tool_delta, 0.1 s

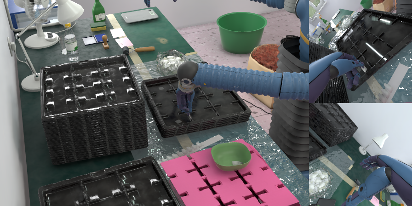R -11 795 2109, 0 100 0, -96 0 -29, 116, tips 15 -27 139, 23 111 142, 6 111 142, -11 112 137. L 81 1031 1452, 6 97 -22, 24 -22 -94, 0, tips 30 -79 132, 20 -76 142, 5 -24 101, -8 -21 90. Camera 1919, -3 55 83, 100 6 0

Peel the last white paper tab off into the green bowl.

R500500500 L500501498503500500501t497493496i502512498m500500499r500500500
